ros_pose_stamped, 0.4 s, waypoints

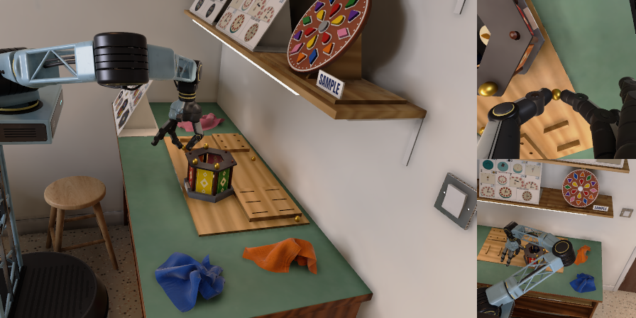R 602 22 126, 0 0 -100, -89 46 0, 12, tips 0 -19 176, 30 105 171, 0 16 178, -30 105 172. Base. Camera 356 -1284 748, 30 84 -45, 95 -28 12
pose: {position: {x: 0.6023, y: 0.0222, z: 0.1257}, orientation: {x: -0.517, y: 0.856, z: 0.000, w: 0.001}}
gripper: {position: 0.0118}
thumb: {thumb_x: 0.0000, thumb_y: -0.0191, thumb_z: 0.1755}
index: {index_x: 0.0303, index_y: 0.1055, index_z: 0.1714}
middle: {middle_x: 0.0000, middle_y: 0.0159, middle_z: 0.1776}
ring: {ring_x: -0.0303, ring_y: 0.1046, ring_z: 0.1718}
base: {forward: 0.0000, left: 0.0000, turn_left: 0.000}

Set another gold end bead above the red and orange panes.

pose: {position: {x: 0.6013, y: -0.0487, z: 0.1824}, orientation: {x: -0.516, y: 0.856, z: 0.000, w: -0.001}}
gripper: {position: 0.0000}
thumb: {thumb_x: 0.0000, thumb_y: -0.0099, thumb_z: 0.1720}
index: {index_x: 0.0303, index_y: 0.1009, index_z: 0.1740}
middle: {middle_x: 0.0000, middle_y: 0.0022, middle_z: 0.1722}
ring: {ring_x: -0.0303, ring_y: 0.0981, ring_z: 0.1753}
